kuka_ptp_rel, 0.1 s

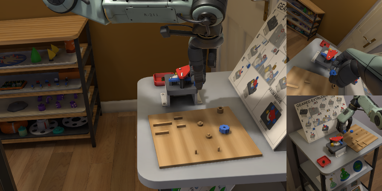R joints 35 22 68 36 -97 -99, 543 -186 109, 0 0 -100, 41 91 0, 16, tips 19 39 149, 31 74 150, 8 75 149, -13 52 67. Torso joints 825. Camera 193 -927 483, 22 86 -45, 96 -28 -7

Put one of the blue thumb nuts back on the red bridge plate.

PTP_REL {A1 -1.28, A2 -1.21, A3 4.04, A4 0.30, A5 -2.86, A6 1.01}
GRIP(1.4)
